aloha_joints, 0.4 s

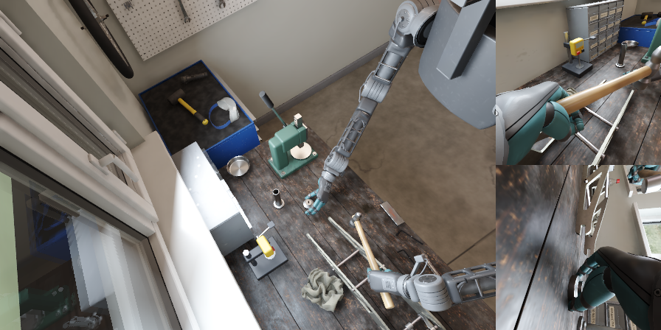R joints 8 8 -41 70 -17 -11 -27, 541 -15 14, 75 -16 -64, 28 96 9, 54, tips 12 24 127, 20 80 127, 4 106 125, -13 107 122. L joints -3 53 -8 94 83 -55 -12, 461 361 152, -20 -37 -91, -95 30 9, 0, tips 11 -58 112, 20 -39 109, 5 -39 70, -8 -35 61. Torso joints 664. Base. Camera 739 490 1243, 0 -55 -83, -93 30 -20
[-0.057, 0.927, -0.148, 1.639, 1.441, -0.962, -0.207, 0.00, 0.011, -0.058, 0.112, 0.020, -0.039, 0.109, 0.005, -0.039, 0.070, -0.008, -0.035, 0.061, 0.146, 0.142, -0.714, 1.227, -0.304, -0.184, -0.474, 0.56, 0.012, 0.024, 0.127, 0.020, 0.080, 0.127, 0.004, 0.106, 0.125, -0.013, 0.107, 0.122, 0.664, 0.000, 0.000, 0.000]

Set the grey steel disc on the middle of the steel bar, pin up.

[-0.055, 0.923, -0.142, 1.629, 1.463, -0.969, -0.221, 0.00, 0.016, -0.079, 0.095, 0.019, -0.032, 0.105, 0.006, -0.036, 0.068, -0.008, -0.038, 0.058, 0.155, 0.186, -0.752, 1.316, -0.261, -0.268, -0.472, 0.40, 0.016, 0.035, 0.127, 0.021, 0.072, 0.127, 0.004, 0.106, 0.125, -0.013, 0.107, 0.122, 0.664, 0.000, 0.000, 0.000]
